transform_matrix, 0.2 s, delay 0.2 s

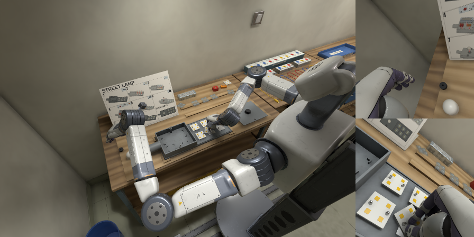R 422 53 51, 1 4 -100, 98 -20 1, 0, tips 15 40 125, 16 54 126, 7 44 74, -10 40 66, -21 38 59. L 542 512 202, 0 0 -100, -83 -55 0, 96, tips 15 12 123, 21 -106 124, 4 -106 125, -13 -107 122, -28 -104 102. Base. Camera -17 581 854, 57 -39 -72, -59 -80 -4
right matrix: 0.203 0.979 0.014 0.422 0.978 -0.204 0.038 0.053 0.040 0.006 -0.999 0.051; gripper: 0.000; thumb: 0.015 0.040 0.125; index: 0.016 0.054 0.126; middle: 0.007 0.044 0.074; ring: -0.010 0.040 0.066; little: -0.021 0.038 0.059
left matrix: 0.551 -0.834 0.004 0.542 -0.834 -0.551 0.001 0.512 0.002 -0.004 -1.000 0.202; gripper: 0.096; thumb: 0.015 0.012 0.123; index: 0.021 -0.106 0.124; middle: 0.004 -0.106 0.125; ring: -0.013 -0.107 0.122; little: -0.028 -0.104 0.102
base: 0.000 0.000 0.000

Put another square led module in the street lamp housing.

right matrix: 0.057 0.998 0.007 0.424 0.998 -0.057 0.028 0.053 0.028 0.005 -1.000 0.059; gripper: 0.044; thumb: 0.015 0.006 0.122; index: 0.016 0.087 0.123; middle: 0.007 0.044 0.075; little: -0.021 0.039 0.059
left matrix: 0.551 -0.834 0.004 0.543 -0.834 -0.551 0.001 0.512 0.001 -0.003 -1.000 0.202
